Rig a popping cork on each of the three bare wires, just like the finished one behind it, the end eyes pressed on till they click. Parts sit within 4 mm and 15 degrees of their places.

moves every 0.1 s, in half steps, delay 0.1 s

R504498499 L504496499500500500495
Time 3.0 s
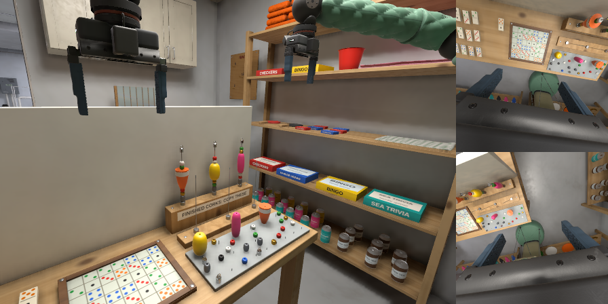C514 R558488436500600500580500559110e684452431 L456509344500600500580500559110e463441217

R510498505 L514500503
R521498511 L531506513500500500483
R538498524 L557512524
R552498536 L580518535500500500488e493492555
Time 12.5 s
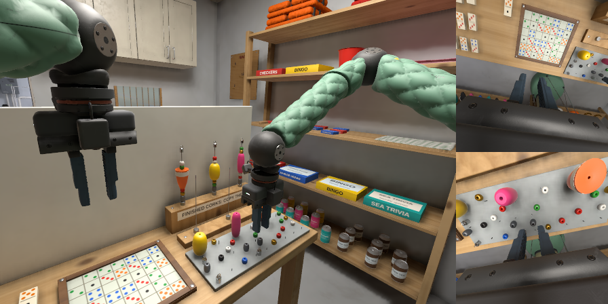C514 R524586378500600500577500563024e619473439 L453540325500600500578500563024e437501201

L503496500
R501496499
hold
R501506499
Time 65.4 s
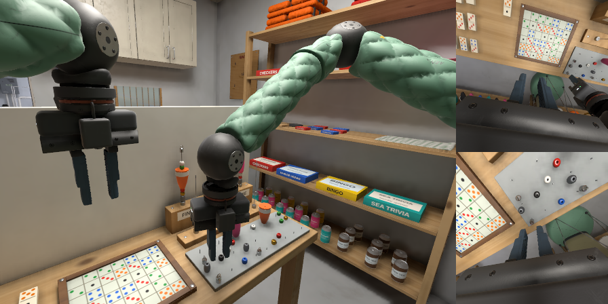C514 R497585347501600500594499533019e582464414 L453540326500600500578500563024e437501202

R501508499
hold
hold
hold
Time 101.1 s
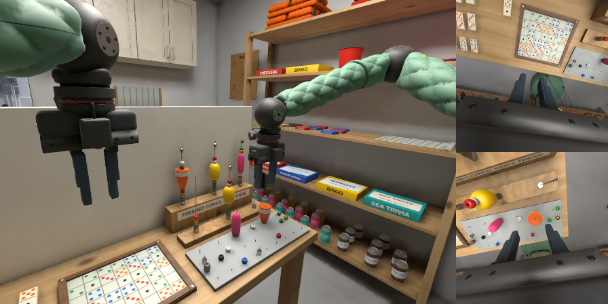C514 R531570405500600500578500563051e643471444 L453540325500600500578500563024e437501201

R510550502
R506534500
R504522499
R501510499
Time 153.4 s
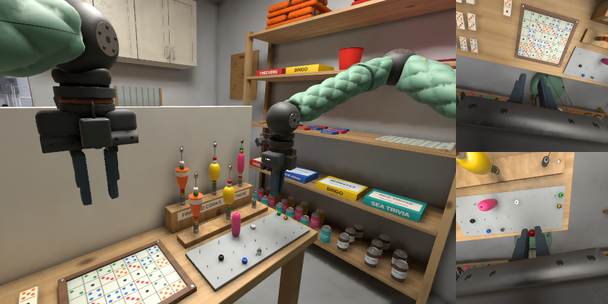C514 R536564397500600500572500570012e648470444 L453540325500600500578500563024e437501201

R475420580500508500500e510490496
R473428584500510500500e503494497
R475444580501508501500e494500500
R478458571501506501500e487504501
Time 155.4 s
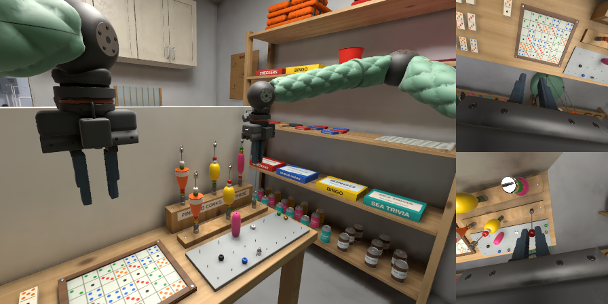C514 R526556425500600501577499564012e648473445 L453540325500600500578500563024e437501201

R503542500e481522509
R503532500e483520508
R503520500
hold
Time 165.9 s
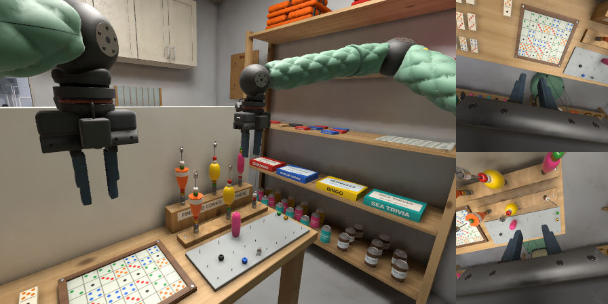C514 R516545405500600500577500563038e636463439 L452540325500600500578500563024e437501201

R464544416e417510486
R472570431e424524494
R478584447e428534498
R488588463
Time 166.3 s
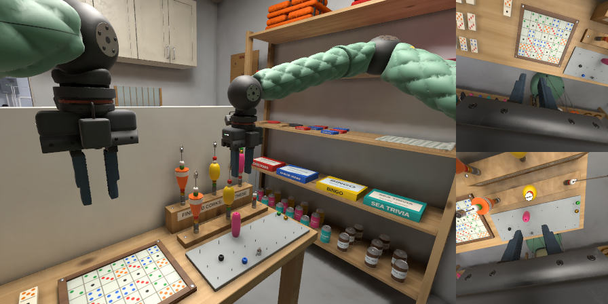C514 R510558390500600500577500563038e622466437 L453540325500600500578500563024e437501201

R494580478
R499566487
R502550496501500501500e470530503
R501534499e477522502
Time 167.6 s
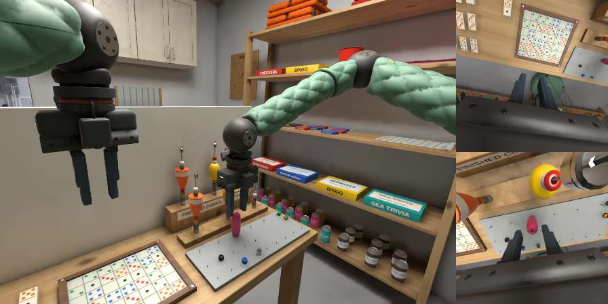C514 R508582387500600500577500563038e612476439 L453540325500600500578500563024e437501201

R504546499e476528503
R503540497e476530503
R503528500e481526503
R503520500e486520502
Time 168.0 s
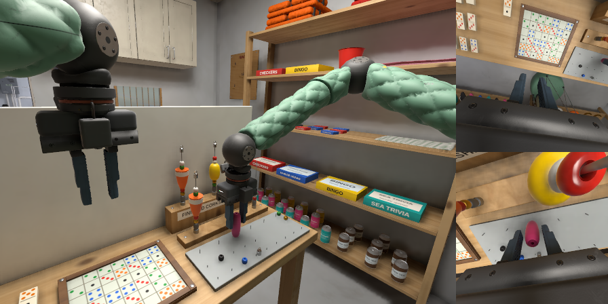C514 R508591387500600500577500563038e610480439 L453540325500600500578500563024e437501201

hold
hold
hold
R503498500500500500497
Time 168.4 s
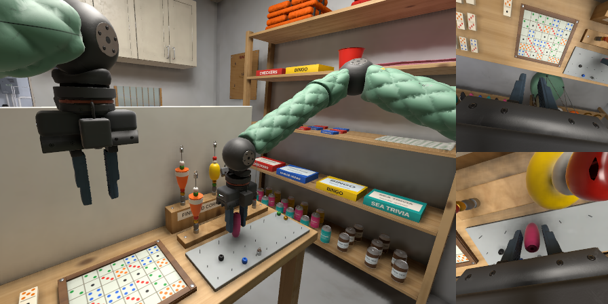C514 R508592387500600500577500563038e609481439 L453540325500600500578500563024e437501201

R503498500
R503498500500500500497
hold
R501496499500500500497
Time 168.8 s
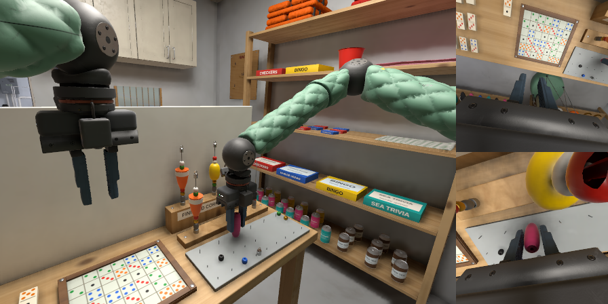C514 R508592387500600500577500563032e609481439 L453540325500600500578500563024e437501201

hold
R501496499500500500497
hold
R503498500500500500497
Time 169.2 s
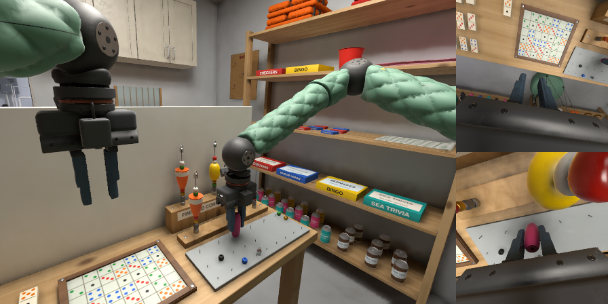C514 R508592387500600500577500563026e609481439 L453540325500600500578500563024e437501201

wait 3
R504484499
R504466499
R503444500
R504428504e514474495
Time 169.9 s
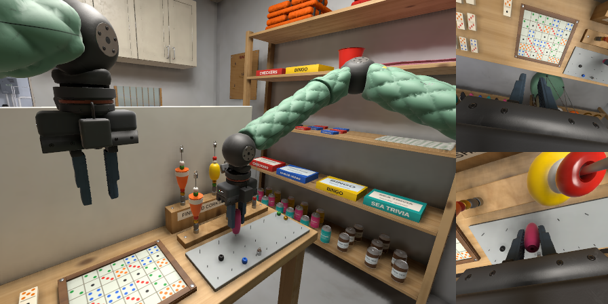C514 R508585387500600500577500563026e611479439 L453540325500600500578500563024e437501201

R508410512e526466496
R511394517e533462494
R516392529e544464498
R520396536e547470501
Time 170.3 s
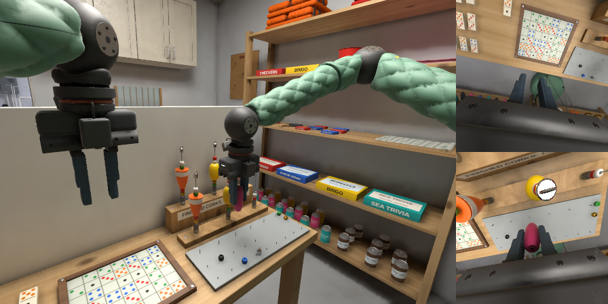C514 R510567390500600500577500563026e620469438 L453540325500600500578500563024e437501201

R525404548e549478504
R527410556e552482504
R531416564e555488507
R535420571e556492508
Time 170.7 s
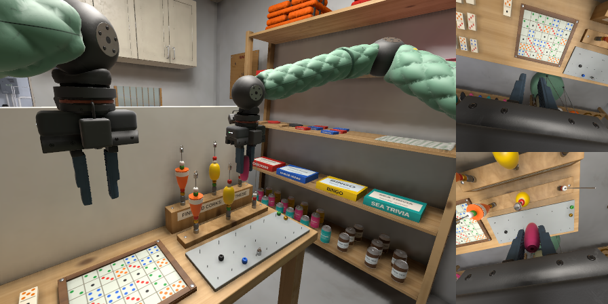C514 R515548402500600500577500564026e633464439 L453540325500600500578500563024e437501201

R539434575500500500500e552498510
R540444580e552504510
R536460572e541508509
R532474565e531512510
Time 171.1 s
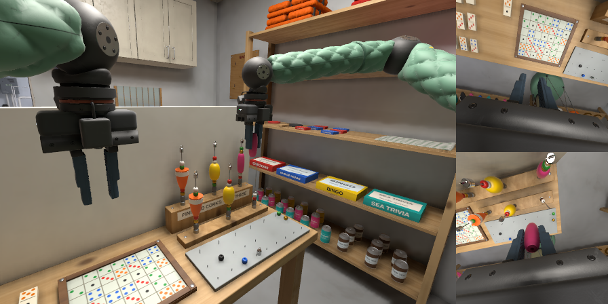C514 R522537417500600500577500564026e646463440 L453540325500600500578500563024e437501201

R525490551e518514511
R520504536e509516510
R512512519
R505512506
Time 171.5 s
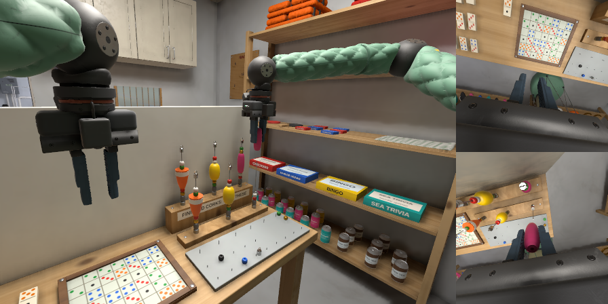C514 R526537425500600500577500564026e651465442 L453540325500600500578500563024e437501201

R503508500
hold
hold
hold
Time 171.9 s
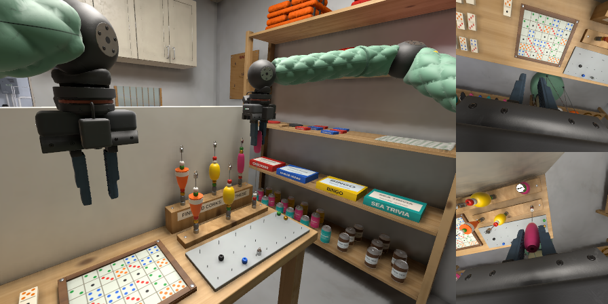C514 R526539426500600500577500564026e651466442 L453540325500600500578500563024e437501201

R504512499
R504528499
R504534499
R503526500
R503520500
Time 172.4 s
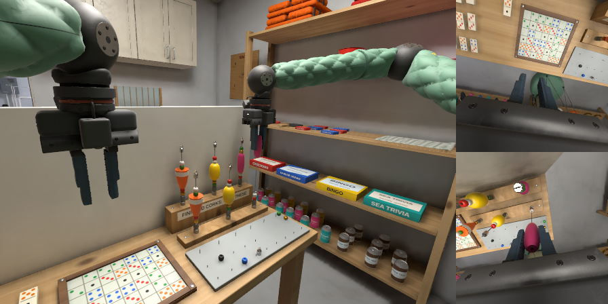C514 R526544426500600500577500564026e650469443 L453540325500600500578500563024e437501201

R503520497e484510504
R503532497e483514505
R503544500e481522509
R503554500e481530512
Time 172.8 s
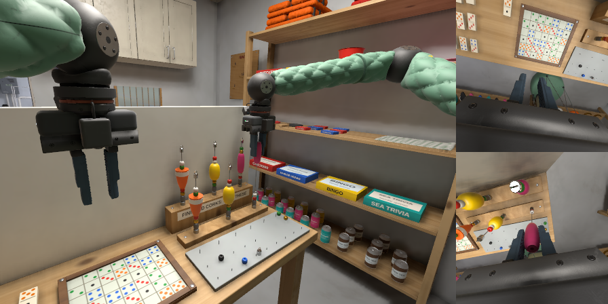C514 R526552425500600500577500564026e649471444 L453540325500600500578500563024e437501201

R503554500e481530512
R504552499e480528510
R504538499
R503522497
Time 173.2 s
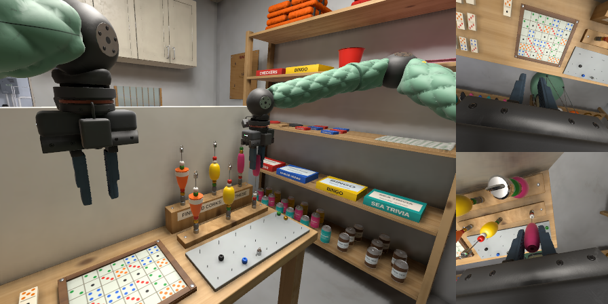C514 R526562426500600500577500564026e647475446 L453540325500600500578500563024e437501201

R501506499
hold
hold
R503498500500500500512
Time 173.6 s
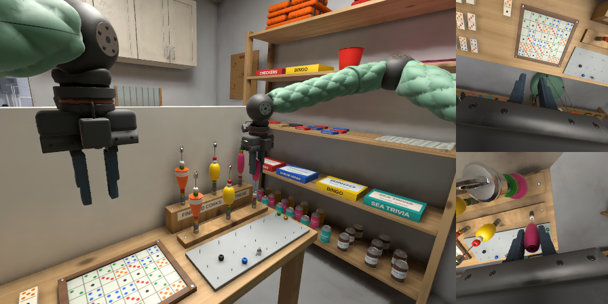C514 R526563425500600500577500564026e647476446 L453540325500600500578500563024e437501201

hold
hold
hold
hold
hold
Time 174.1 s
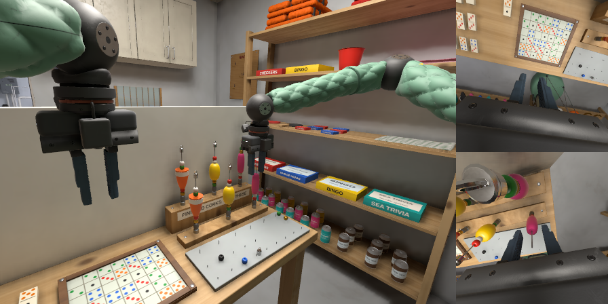C514 R526563425500600500577500564038e647476446 L453540325500600500578500563024e437501201

R503476500
R503456500
R503438500e502482493
R506434497500500500497e500478492
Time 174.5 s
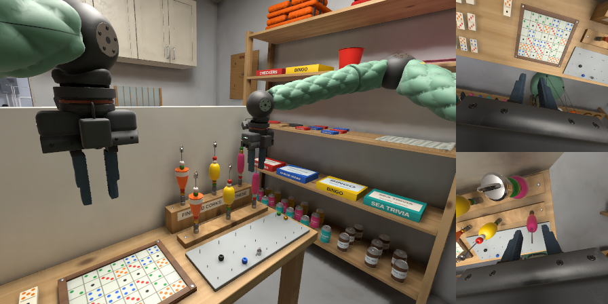C514 R526558426500600500577500563038e648473445 L453540325500600500578500563024e437501201

R510442493e503480492
R519462488
R538482479500500500497
R558496469
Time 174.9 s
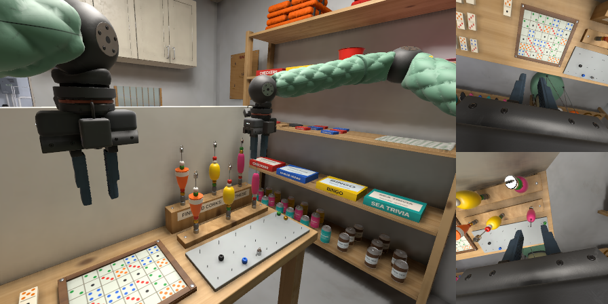C514 R528548424500600500577500564032e652469444 L453540325500600500578500563024e437501201

R574522460500500500497e545508505
R576546455e542516508
R568570459500500500497e529526511
R557586467e518536516
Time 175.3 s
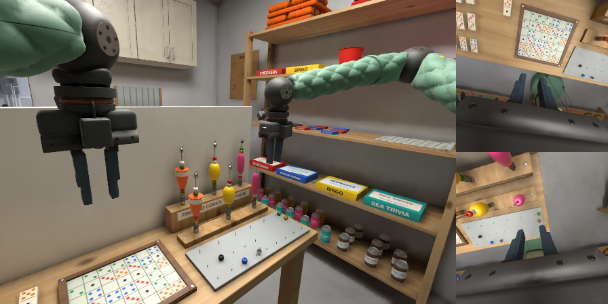C514 R543557415500600501577500564026e663471445 L453540325500600500578500563024e437501201

R542596475500500500497e502542520
R532600482e492548521
R522590488e482544519
R515580492e478540517
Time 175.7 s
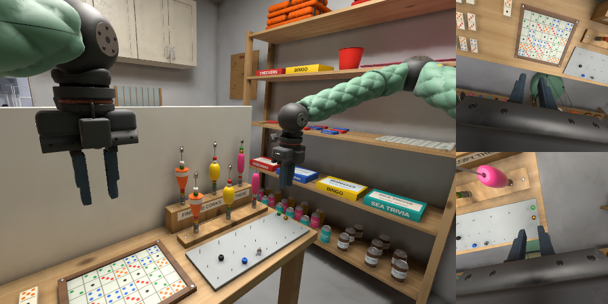C514 R550574411500600501577500564023e663479448 L453540325500600500578500563024e437501201

R509562495e477532513
R504548499e480528510
R503534500e483522508
R503520500
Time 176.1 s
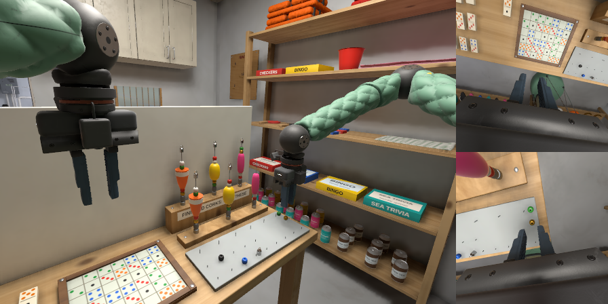C514 R551587411500600501577500564023e661484450 L453540325500600500578500563024e437501201

hold
R503500500
hold
hold
R501512499
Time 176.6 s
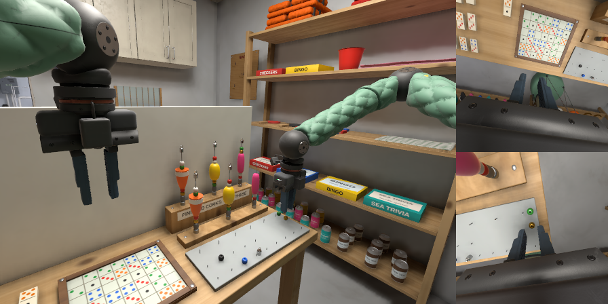C514 R551589411500600500577500564023e660485450 L453540325500600500578500563024e437501201

R501526499
R501536499
R503532500
R503524500
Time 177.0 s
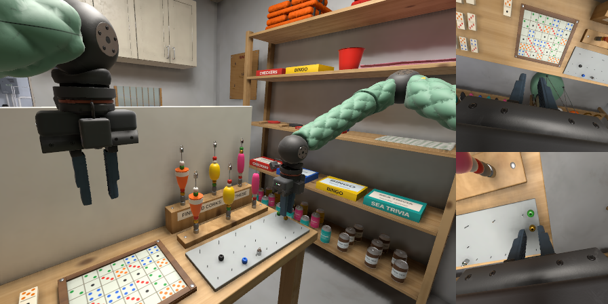C514 R551595411500600500577500563023e658488452 L453540325500600500578500563024e437501201

R504516499e487510504
Re487504501
R501500499
R501498499
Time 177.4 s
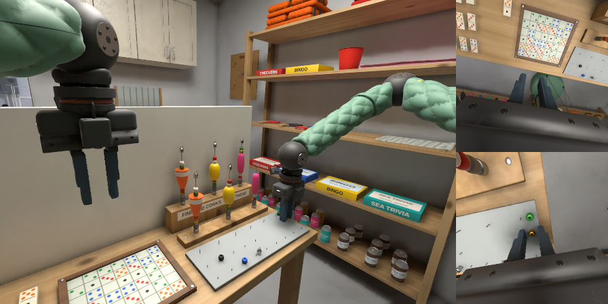C514 R551598411500600501577500563023e657489452 L453540325500600500578500563024e437501201

R501498499500500500477
R503498500
hold
hold
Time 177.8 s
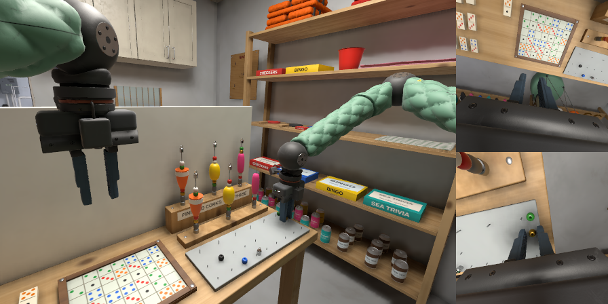C514 R551598411500600500577500563013e657489452 L453540325500600500578500563024e437501201

hold
hold
R501482499
R501466499
R501444499
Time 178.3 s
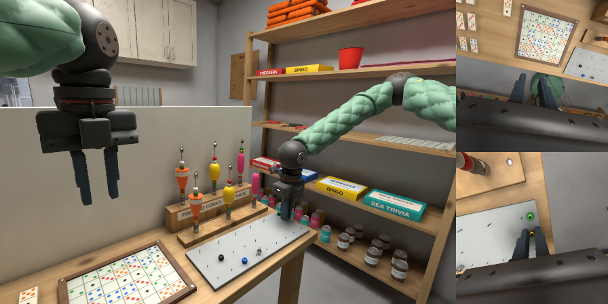C514 R551595411500600501577500564012e658488451 L453540325500600500578500563024e437501201

R501428501e513470491
R494406505e512460486
R487396509e508458485
R480392513e502460485
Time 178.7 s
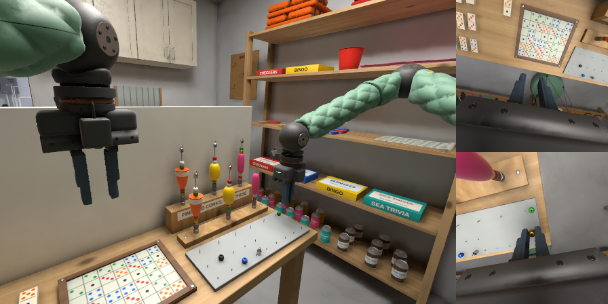C514 R549578411500600501577500563012e662480448 L453540325500600500578500563024e437501201

R474394516e495464486
R466396522e485466487
R459406526e475470488
R450412532e462474488
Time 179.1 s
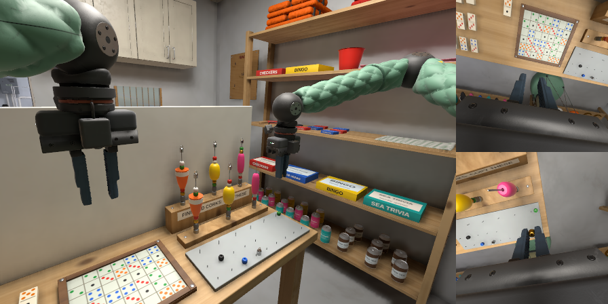C514 R542557416500600500577500564012e661471445 L453540325500600500578500563024e437501201

R443424533e454480491
R445440534e448488493
R449460533e448496496
R459482526e455504501
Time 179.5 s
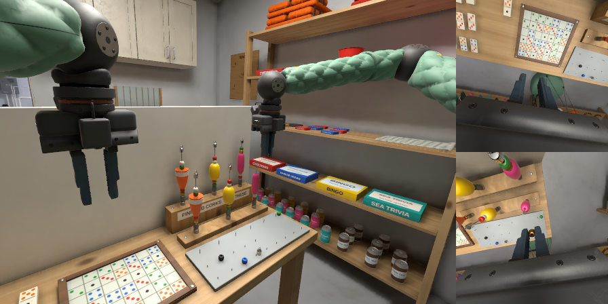C514 R529545423500600500577500563012e654468443 L453540325500600500578500563024e437501201

R471500518e460510504
R485510511e471512504
R498514504
R503508500
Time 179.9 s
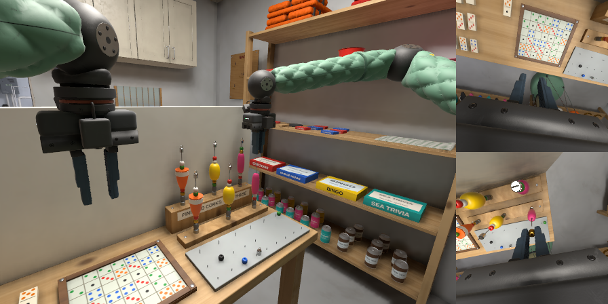C514 R526547425500600500577500563012e650469443 L453540325500600500578500563024e437501201

hold
hold
hold
R501510499
R501522499
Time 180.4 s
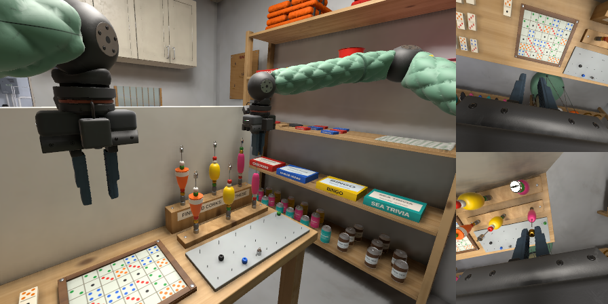C514 R526548425500600501577500564012e649469444 L453540325500600500578500563024e437501201

R503524500
R503518500
R504516499
R504520499
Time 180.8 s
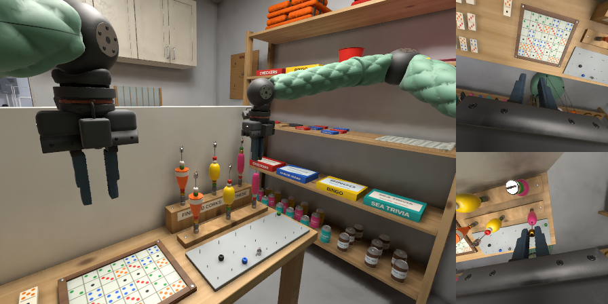C514 R526553425500600500577500563012e649471445 L453540325500600500578500563024e437501201

R504532499e484516506
R501542499e480520508
R501542499e480522508
R503532500e483522508
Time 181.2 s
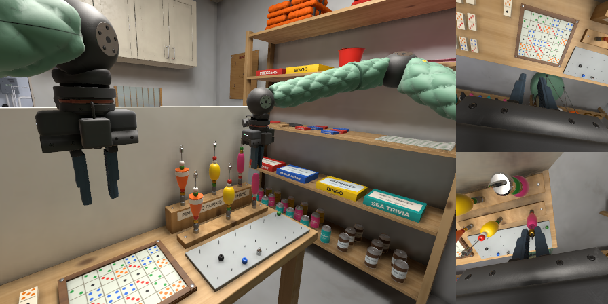C514 R526561425500600500577500563012e647474446 L453540325500600500578500563024e437501201

R503518500e487516506
Re487510504
hold
hold
R504496499499500501510
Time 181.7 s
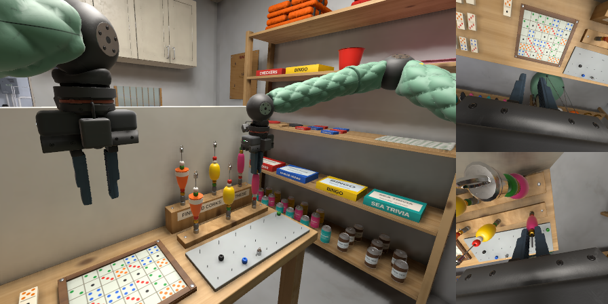C514 R526563425500600501577500564012e647475446 L453540325500600500578500563024e437501201

hold
R503498500500500500500
hold
hold
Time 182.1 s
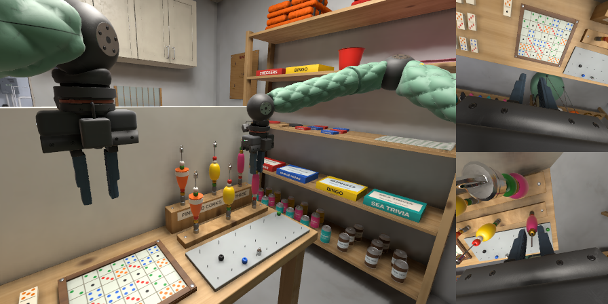C514 R526563425500600500577500564022e647475446 L453540325500600500578500563024e437501201

hold
R504478499
R504458499
R503438500e498480491
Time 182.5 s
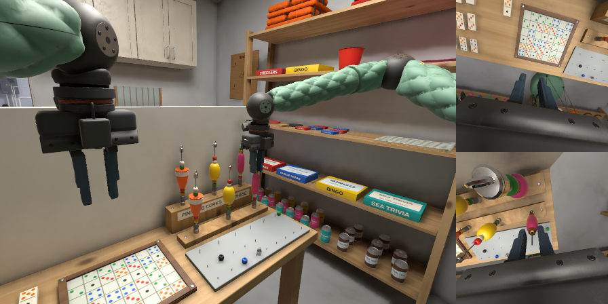C514 R526560425500600500577500563022e648474446 L453540325500600500578500563024e437501201

R504434499e498476489
R510440496500504500500
R519458494500510500500
R534478490500522500500
